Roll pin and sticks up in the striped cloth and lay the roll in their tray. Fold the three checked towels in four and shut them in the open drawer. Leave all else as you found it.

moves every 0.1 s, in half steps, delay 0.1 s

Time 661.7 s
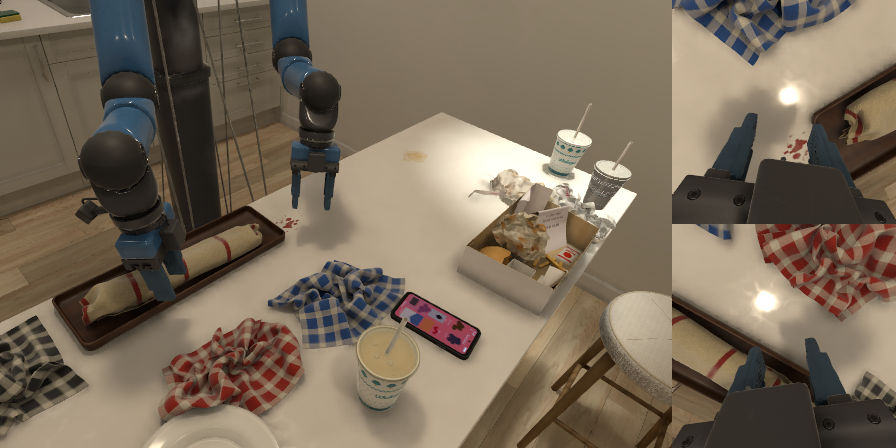C538 R447635373517599501491502400045e411591447 L498637433500596472401495485050e479591526

R547502517500530498500 L519500483498470504495
R547504519498530498500 L519502483498470504500
R547506519498532498500 L521502483498470504500
R545506520498532498500 L521502481498470504500
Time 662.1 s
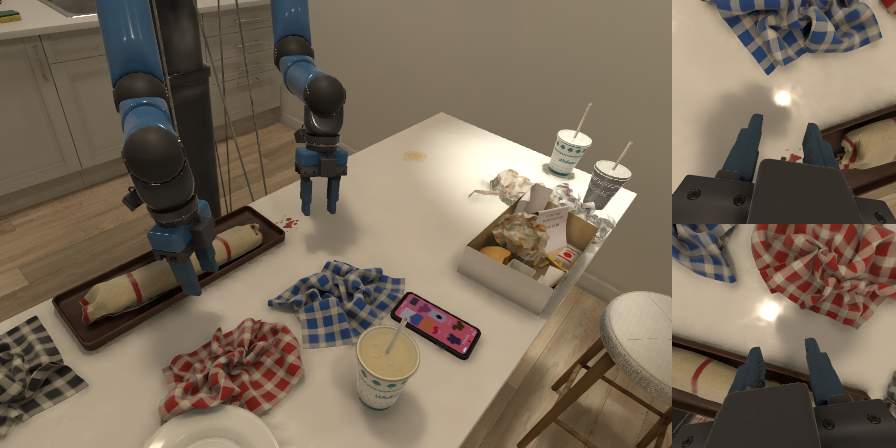C538 R457636377517598496467502405045e414593451 L502638430503596472408492463045e480589523

R543508520498532498500 L519502481498470504500
R543508520498532498500 L517502481498470504500
R543510522498530498500 L517504483498470504500
R541510522498530498500 L517504481498470504500
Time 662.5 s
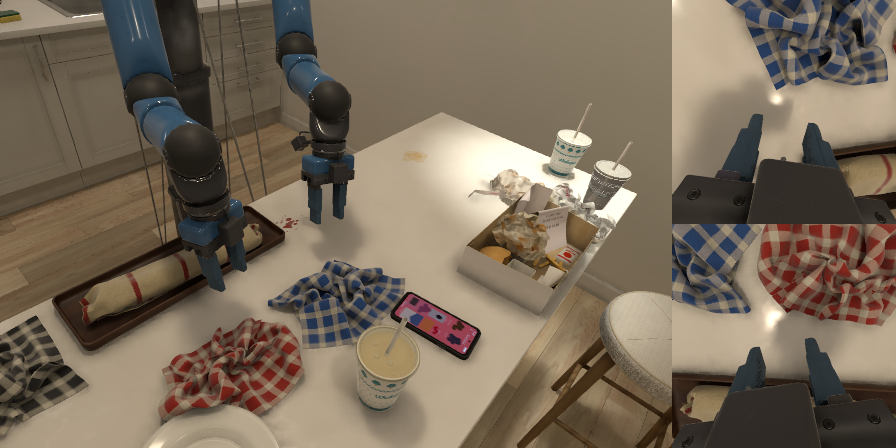C538 R467638381517598490445501416045e418594456 L507638425506596472419488442045e482586518

R533508518498524498500 L513506485498476504500
R523506513498516498500 L509502487498484502500
R510504507500510500500 L504502496500492500500
hold
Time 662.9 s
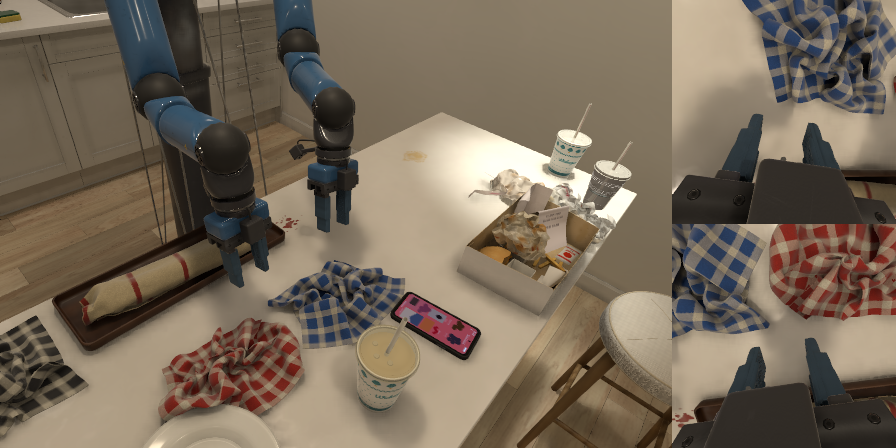C538 R474640385515598486432500426045e419594458 L510639422509596472430486430045e483583516

L498498500
hold
R502500500500500500494 L500500500500500500494
R508506500 L506508496500498496500
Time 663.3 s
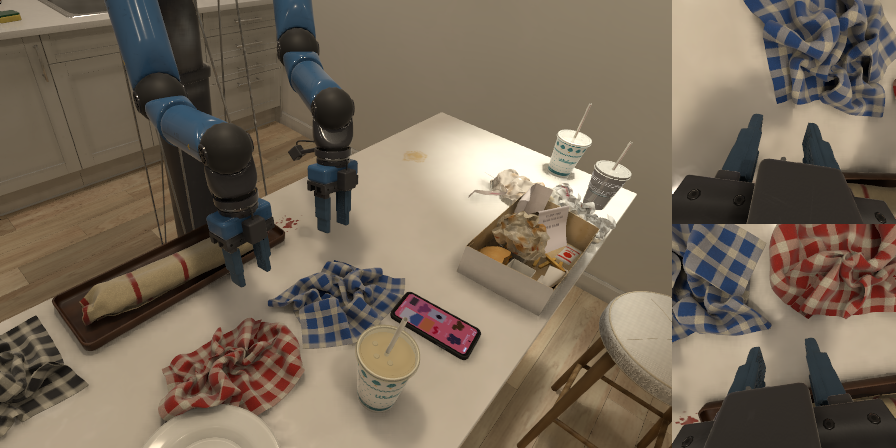C538 R474640385515598486432500427045e420594458 L509639422509596472430486430045e483583515

R516514501 L514516491500498492500
R524522501 L519526489499498486500
R530528500502500502500 L523534487499496482500
R530528500502500502494 L521534487499494482494
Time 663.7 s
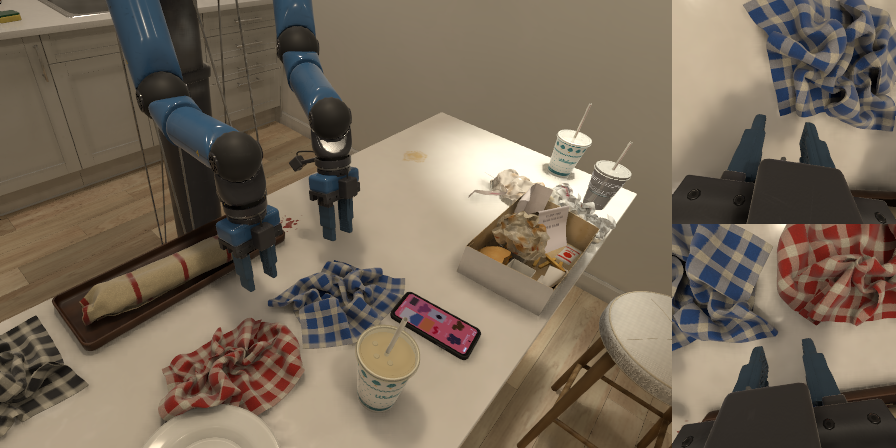C538 R479645385514598487432500427039e422593456 L513645420519594472431493428039e482581513

R524526501502500502500 L519530489499496482500
R516526499 L512532493499498488500
R510524501 L506532496500498494500
R506522502500498502500 L502532498
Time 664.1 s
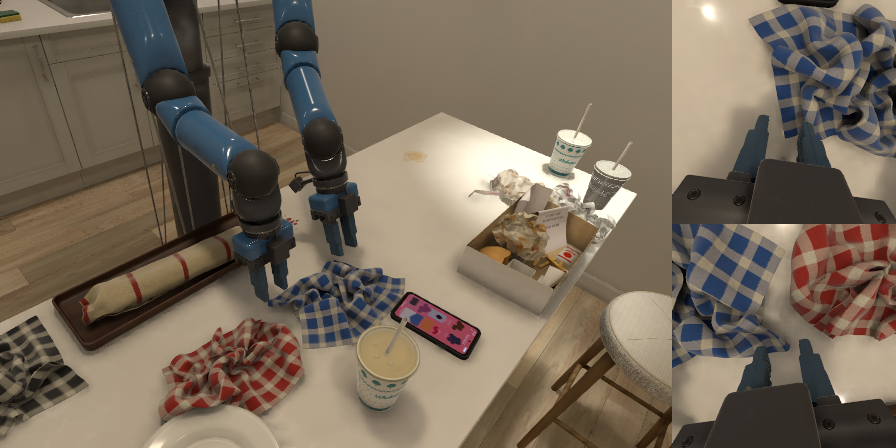C538 R483651385513598488432500427033e425591455 L516653418528592473432499427033e482577509

R504520500 L500526498
R502518500500500500500 L500518498
R502520500 L500510494
R500518500 L496506492
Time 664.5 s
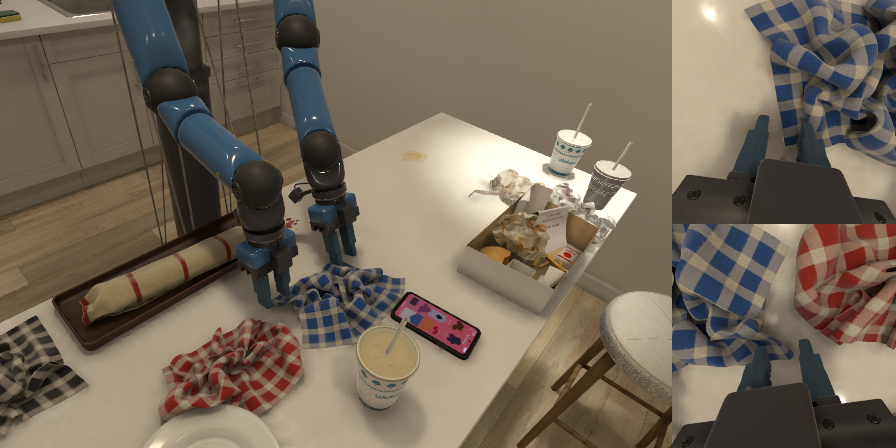C538 R484655385512599488432500427033e426590454 L517657417528592473432499426033e483572505

R500516500 L491500488
R500512500 L491500490
R500508500 L492500492
hold
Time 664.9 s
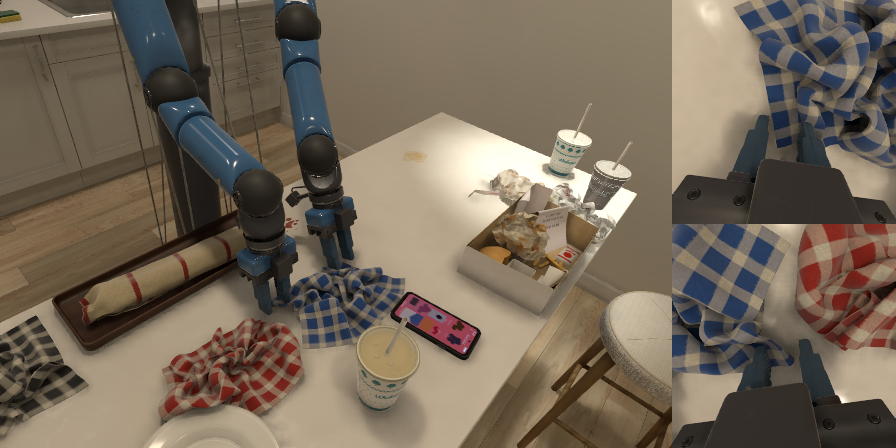C538 R484658385513599488432500427033e427589453 L515658415528592473432499426033e483565499

hold
hold
hold
L500498500e498514508
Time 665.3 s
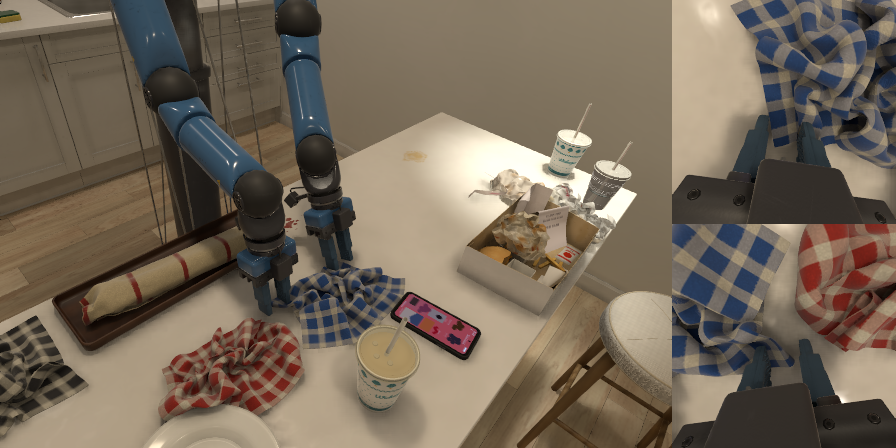C538 R484658385513598488432500427033e427589453 L515658415528592473432499426033e483564498

R500498500 Le495534518
Re498514502 Le495546522
Re498520502 Le495548522
Re498524502 Le495548518
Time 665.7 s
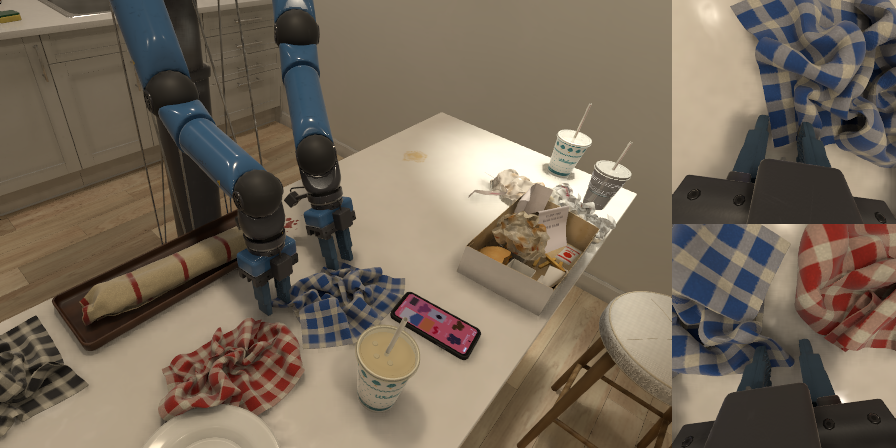C538 R484658385513598488432500427033e426592454 L515657415528592473432499426033e482573503

Re498524502 Le497542516
Re498522500 Le497534512
Le498524508
R500500500
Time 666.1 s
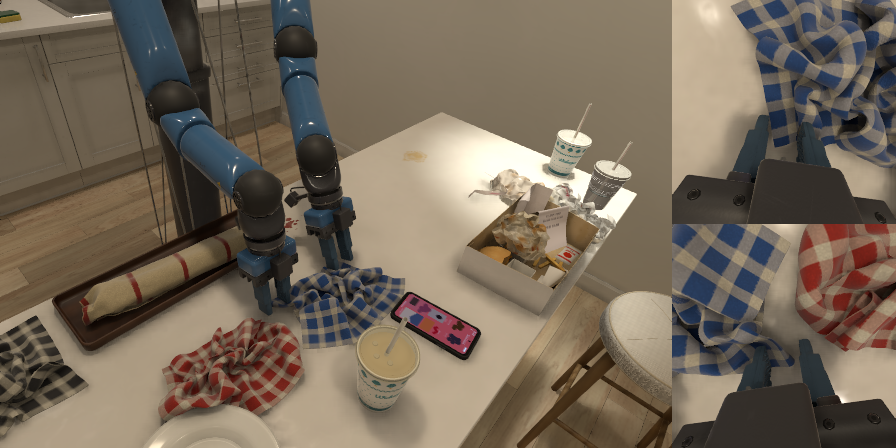C538 R484658385513598488432500427033e426597454 L515657415528592473432499426033e482581505

hold
hold
hold
L500500500
R500502500 L504504498
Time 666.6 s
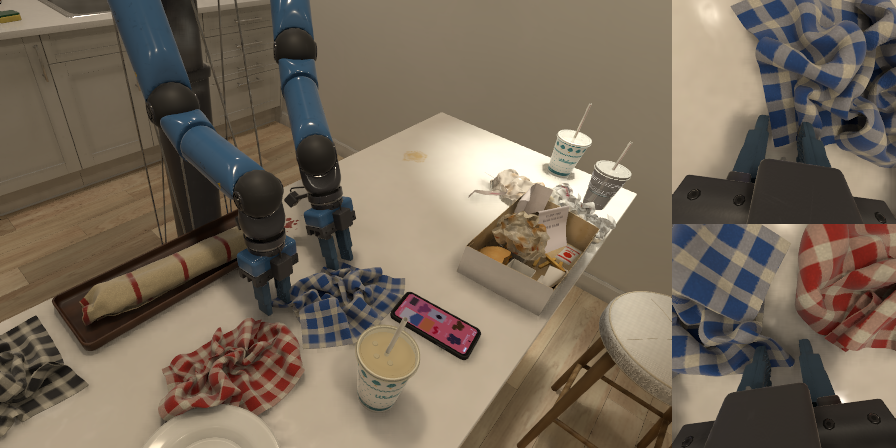C538 R484658385513598488432500427033e426597454 L515657415528592473432499426033e482580505

L506506496
R500502500 L504504496
R500502500 L502504498
hold
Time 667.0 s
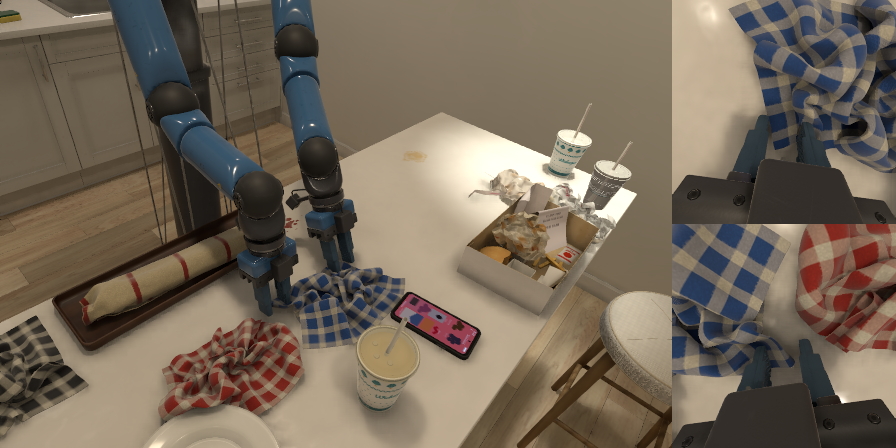C538 R484659385513598488432500427033e426597454 L516658414528592473432499427033e482578503

R500502500500500500495 L500504502500500500495
hold
R500502500
R500504500 L500504502502500500497
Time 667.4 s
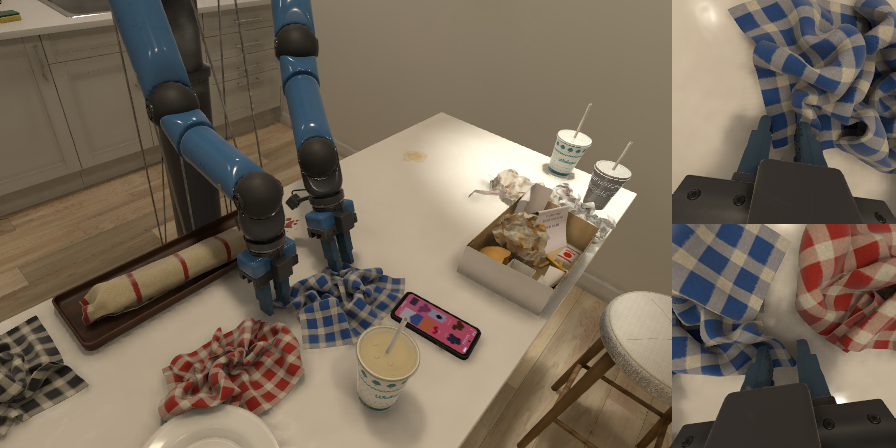C538 R484659385513598488432500427028e426597454 L515658414528592472432499427028e482578503

hold
hold
R500504498500500500495 L502504502500500500495
L502506502
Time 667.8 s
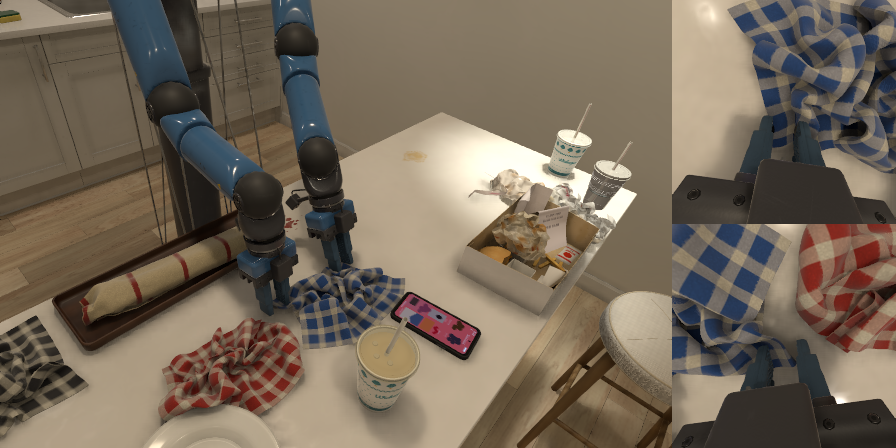C538 R484659385513598488432500427023e426597454 L515658414528592472432499427020e483578503

R500504500500500500497
R500504500
L500504502
hold
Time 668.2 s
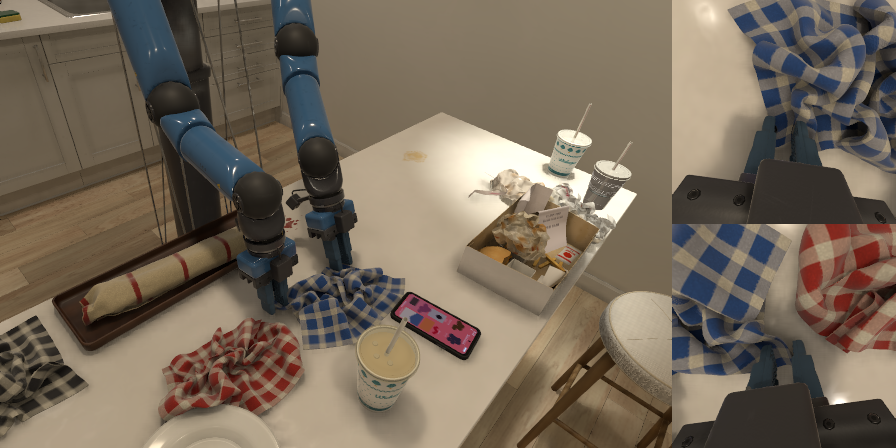C538 R484659385513598488432500427020e426597454 L515658414528592472432498427020e483578503

R500506500500500500495 L502506502502500500495
hold
hold
R500504500
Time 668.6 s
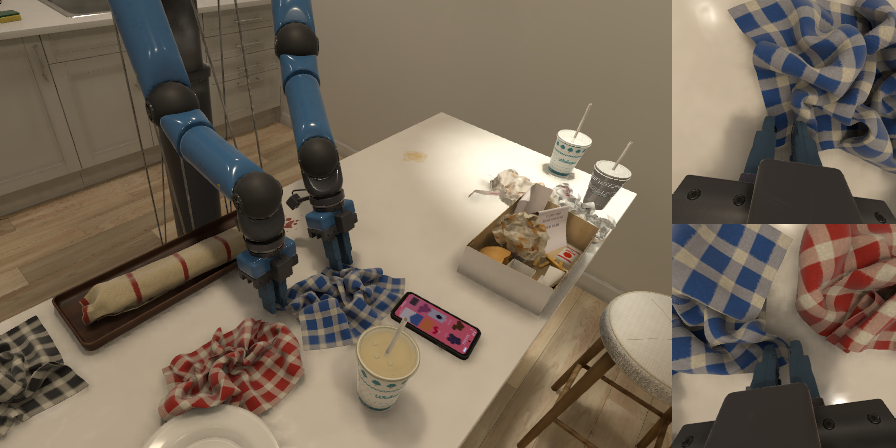C538 R484659385513598488432500427015e426597454 L516658414528592472432499427015e483577503

hold
hold
R500506500500500502495 L500506502502500500495
L500508502
R500504500500500500500
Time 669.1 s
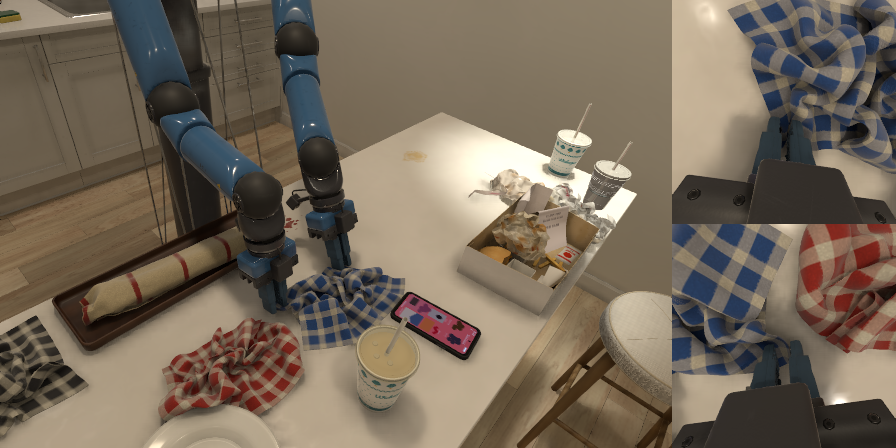C538 R484659385513598488432500427015e427597454 L516658413528592473432499427011e483576502

hold
R500506498
hold
R500506498500500500497 L500506502500500500497
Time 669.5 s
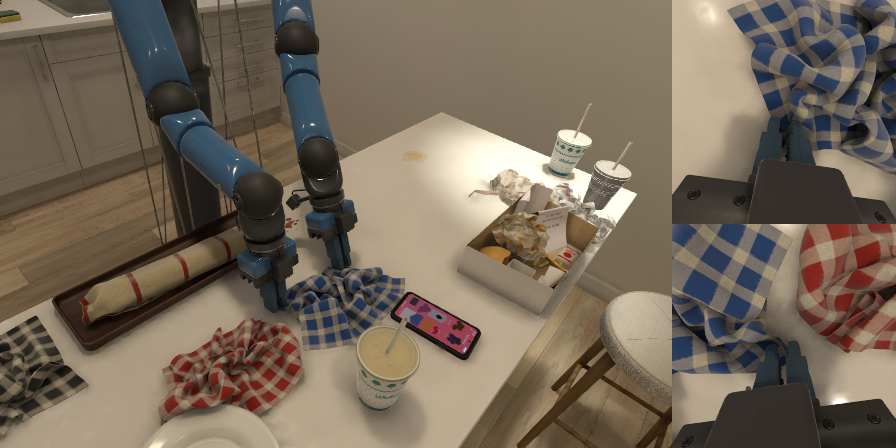C538 R484659385513598488432500427011e426597454 L516658413528592473432499427011e483576502

hold
R498504500 L502508502
R498506500 L502508502502500500497
R500506498500500500497
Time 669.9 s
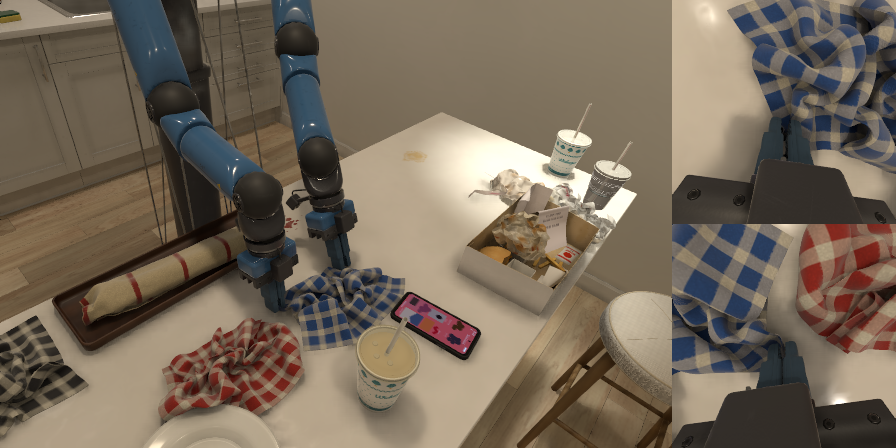C538 R484659385513598488432500427005e426597454 L516658413528592472432499427006e483576502

L500508504500500500497
hold
R500506500 L502508502
L502508500502500500505
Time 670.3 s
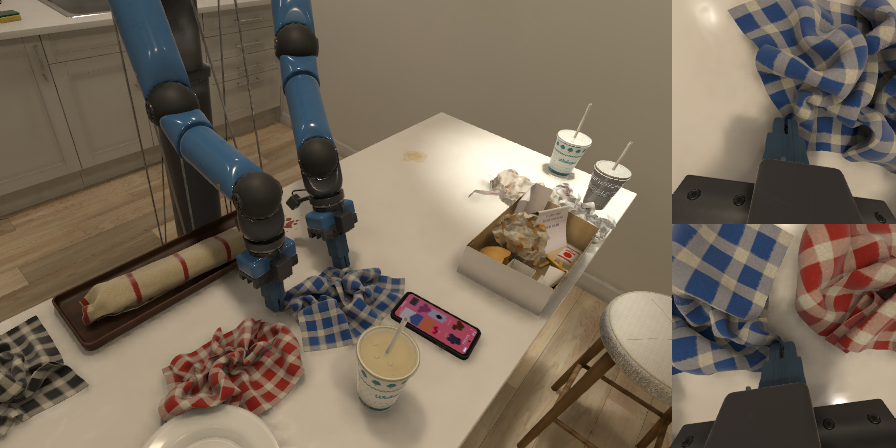C538 R484659385513598488432500427003e426597454 L516658414528592472432499427002e483578503

R500506500500500502505 L500508502
hold
hold
hold
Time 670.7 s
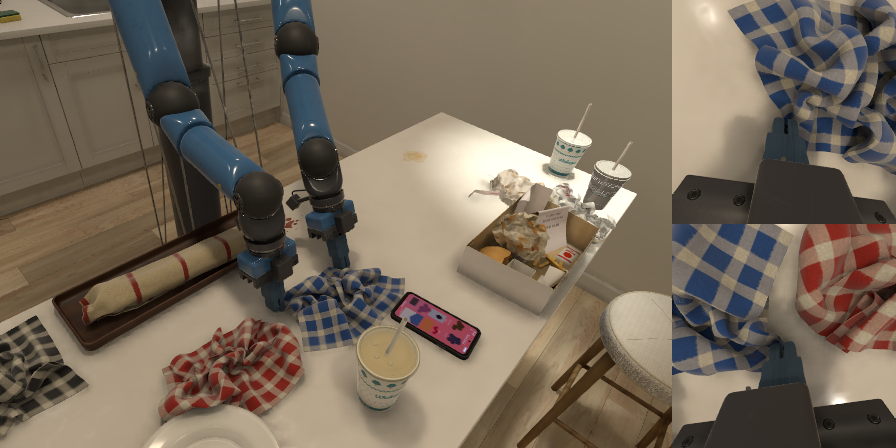C538 R484659385512598488432500427003e427597454 L516658413528592472432499427002e483577503

hold
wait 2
R500500500500500498500 L500502504
R500494500498500496500 L498496506
R498484500496500496500 L497486510
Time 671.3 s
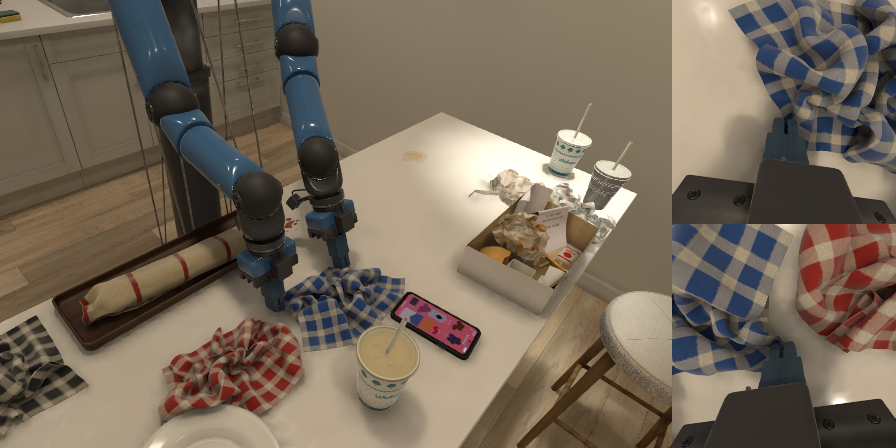C538 R484659385514598487432500427003e426598454 L516658414528592473432499427002e482579504

R498476502496500494500 L495476512
R498472502496500494500 L495472514
R496472504494500494500 L495472514
R496474502 L499476512
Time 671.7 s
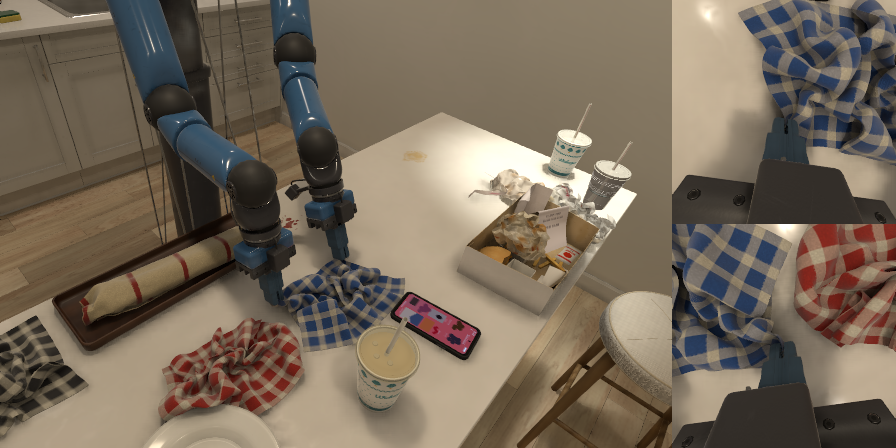C538 R483653385518597483432500427003e423600457 L515652417528592473432499427002e481585510

R494476502498500498500 L501476512
R494476500 L503476514
R494476502 L503476514
R492476502 L505478516
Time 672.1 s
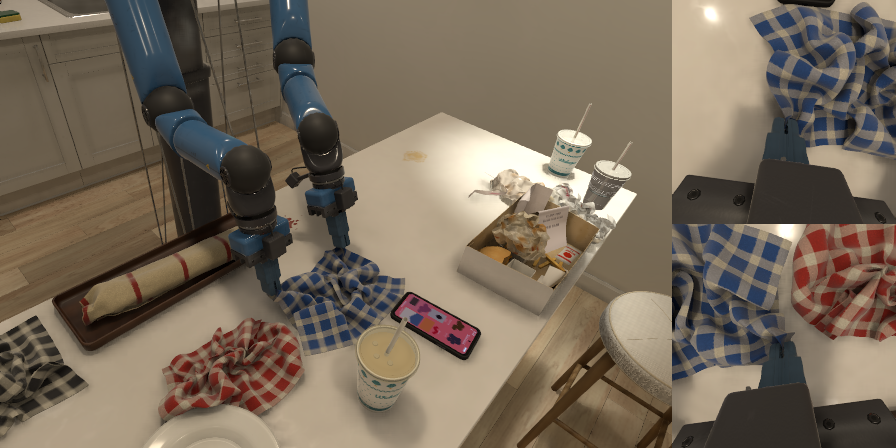C538 R482648385519597482432500427003e422601458 L515648419528592473432499427002e480588513

R490476501 L507476516
R492480500 L505482514
R494486500 L505488510
R496494500 L502494504
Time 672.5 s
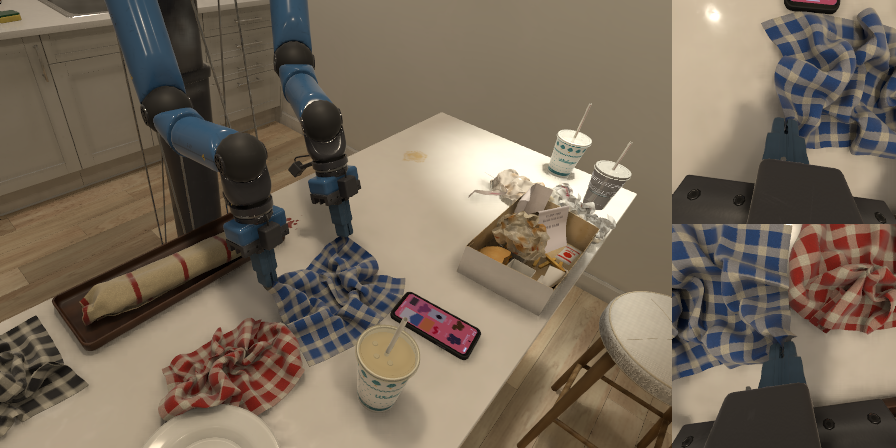C538 R480643386519597482432500427003e421601458 L516643422528592473432499427002e481591516

hold
hold
hold
hold
R500482504498500496500 L504484508498500498500
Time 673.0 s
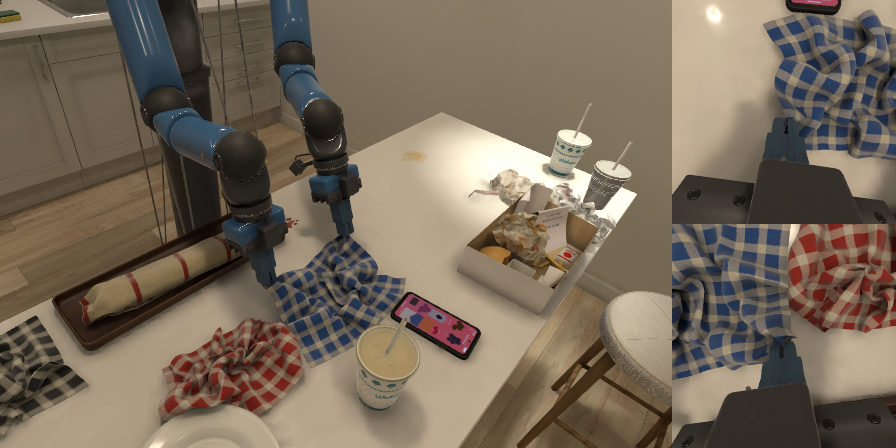C538 R480643385519597482432500427003e421601458 L516643422528592473432499427002e481591516

R502464508494500492500 L509466516498500496500
R507448514489500489500 L516450527498500496500
R511438519487500487500 L520438533496500494500
R515434521485500485500 L524436537494498494500
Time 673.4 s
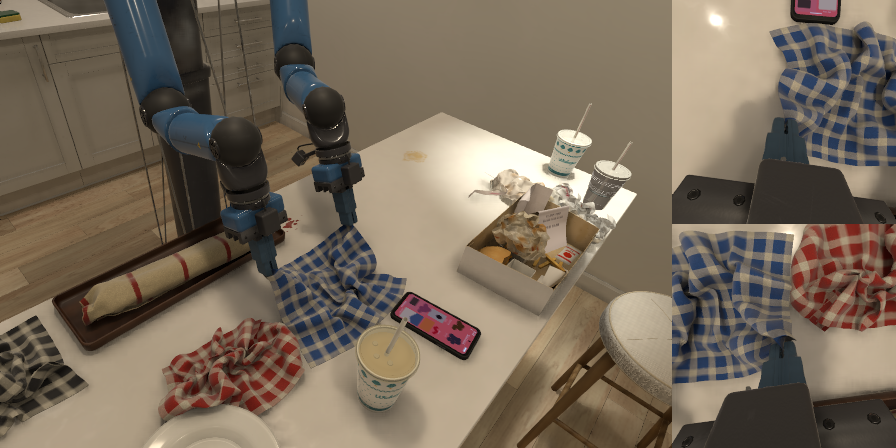C538 R481634387525594477432500427003e419603462 L519634426530591471432499427002e481595521

R519436523487500485500 L530436538496498494500
R521440523489500487500 L534442538496500494500
R525446523491500490500 L538448536496500494500
R531450526494500492500 L540450538496500494500
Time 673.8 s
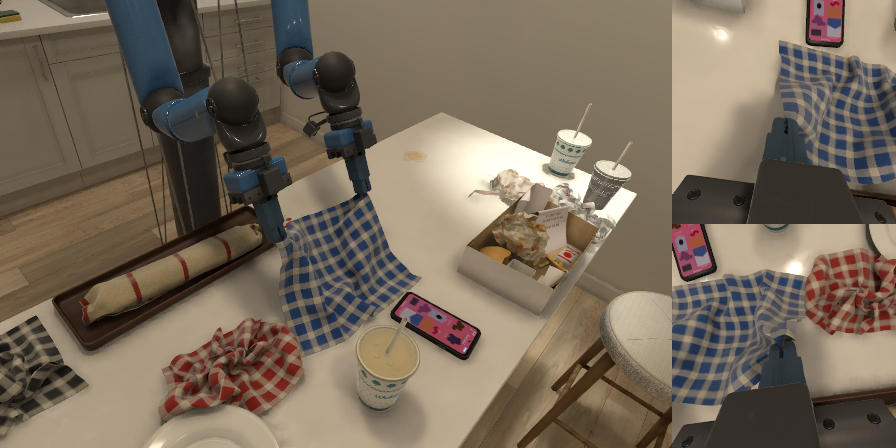C538 R485621392535588468432500427003e419605466 L525621435534588467432499427002e483598526

R534450530494500494500 L542450542496500492500
R536452536494500494500 L545454546496500492500
R540454540494500494500 L549456547494500494500
R542456540496500494500 L549456547494500494500
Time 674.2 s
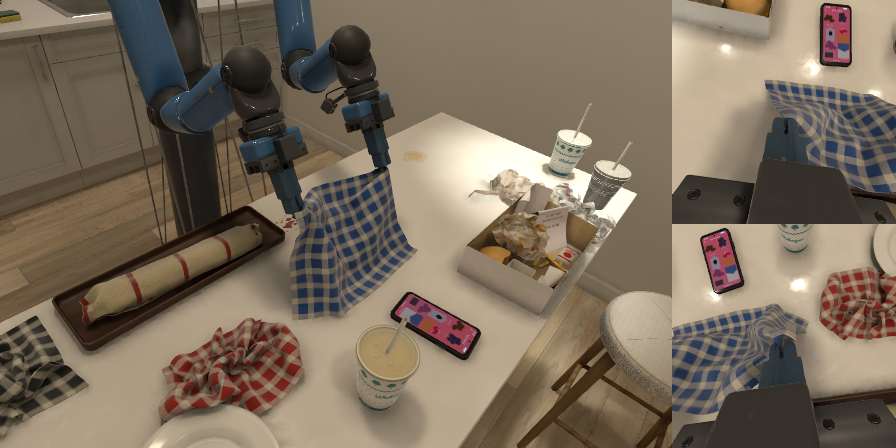C538 R492611398538585464432500427003e422604467 L533611443538585464432500427002e485599529

R542458542496500494500 L549458547496498494500
R542460542496500494500 L549460545496498494500
R544460542496500494500 L549462545496500494500
R548462541496500494500 L549464547496500494500
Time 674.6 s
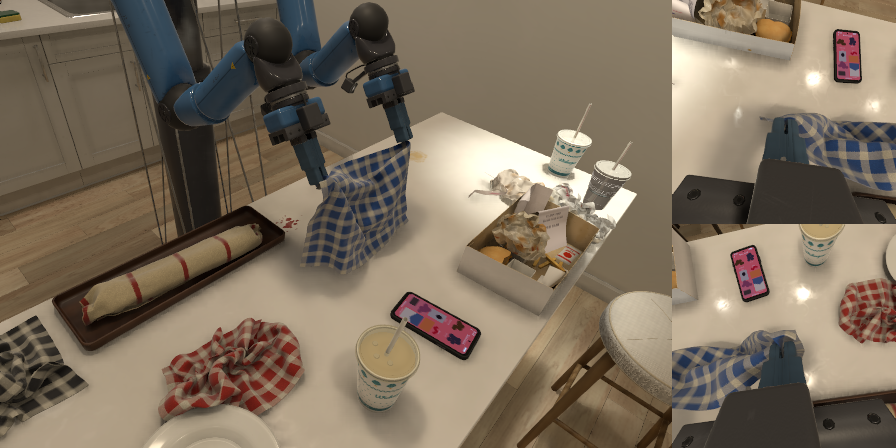C538 R503601409542582461432500427003e429602469 L546601455542581460432499427002e490601534

R551464545494500494500 L551464547496500494500
R553464547494500494500 L553466547496500494500
R553468547496500494500 L553468545496500494500
R544474538498498494500 L544474536496500496500
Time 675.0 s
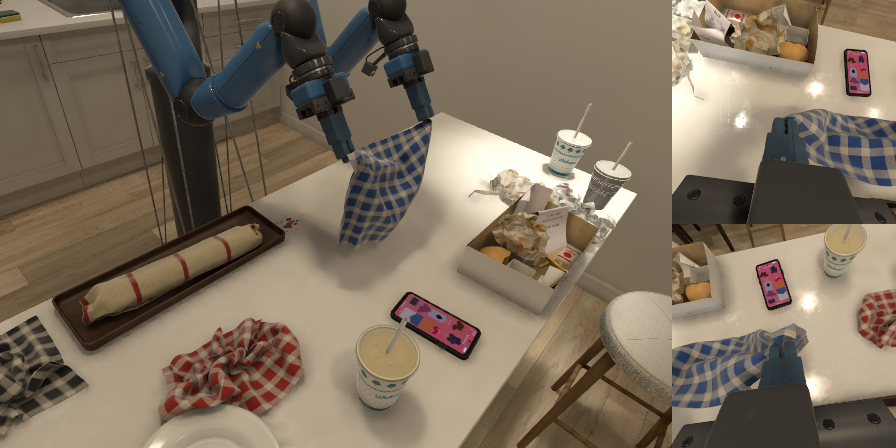C538 R514593419545578457431500427003e436600472 L557593465545578457432500427002e495601538

R531482526498498496500 L531482524
R517492513 L515490513500498498500
R504496504
hold
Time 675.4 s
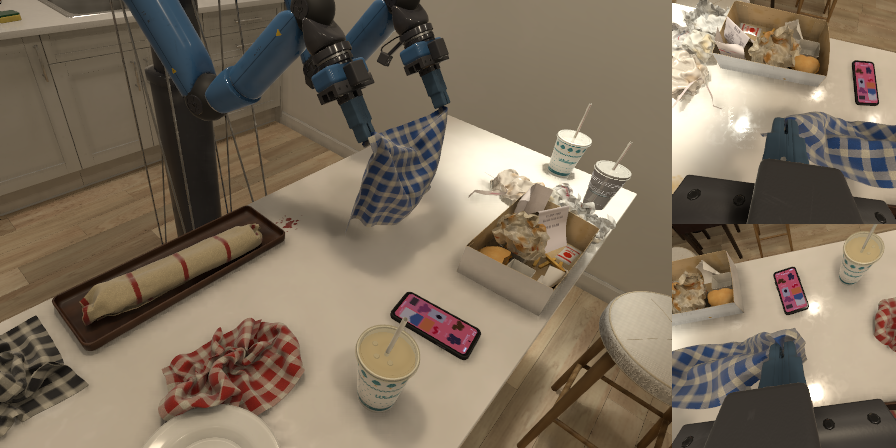C538 R520590424547577456432500427003e439599474 L563590470547577456432500426002e497600539

hold
hold
hold
hold
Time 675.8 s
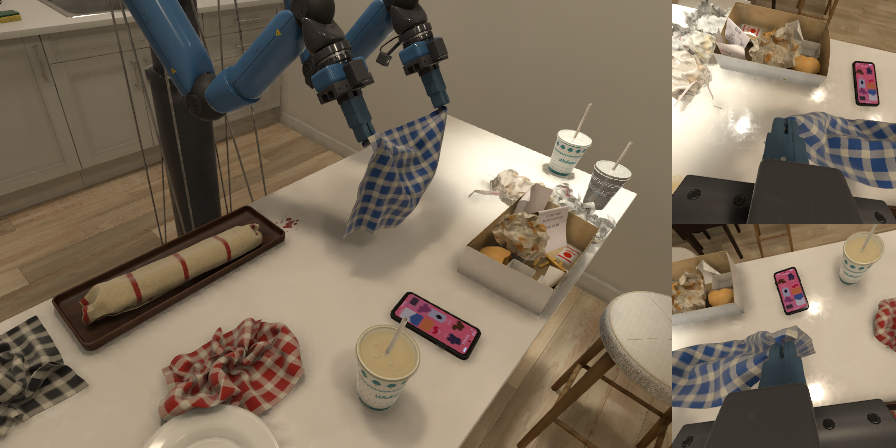C538 R520590424547577457432500427003e438599474 L562590470547577457432500426002e497600539

hold
hold
hold
hold
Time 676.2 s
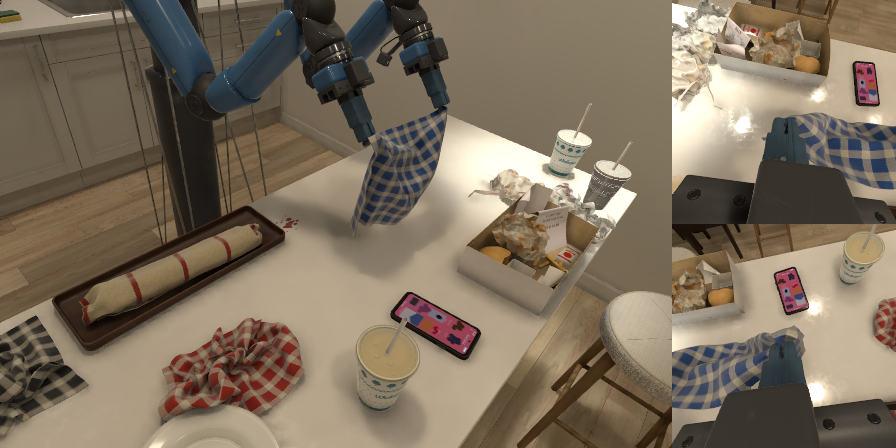C538 R520590424547577457432500427003e438599474 L563590470547577457432500426002e497600539

hold
hold
hold
hold
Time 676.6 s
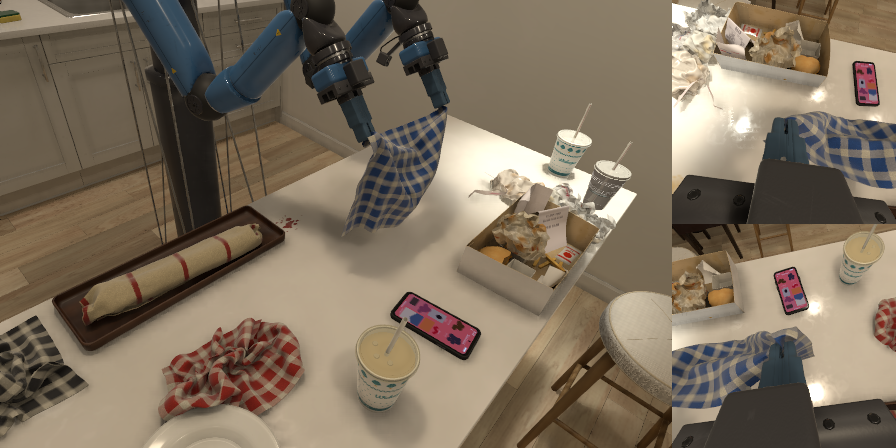C538 R520590424547577457432500427003e438599474 L563590470547577456432500426002e497600539

hold
hold
hold
hold
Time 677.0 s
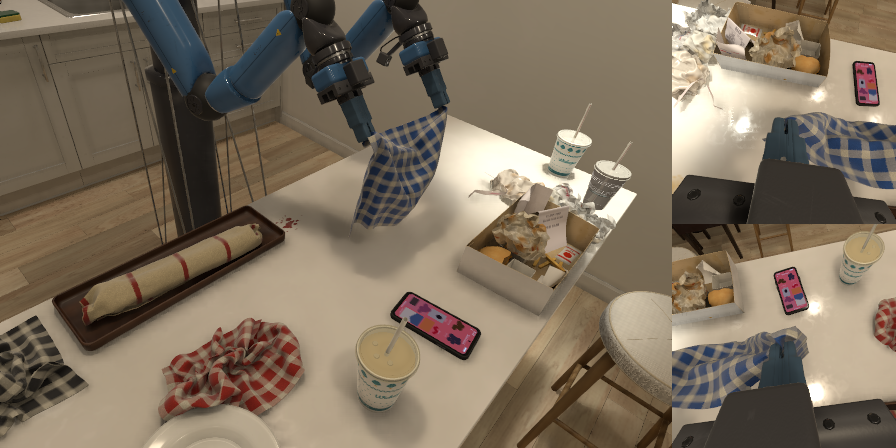C538 R520590424547577457432500427003e438599474 L563590470547577457432500426002e497600539

hold
hold
hold
hold
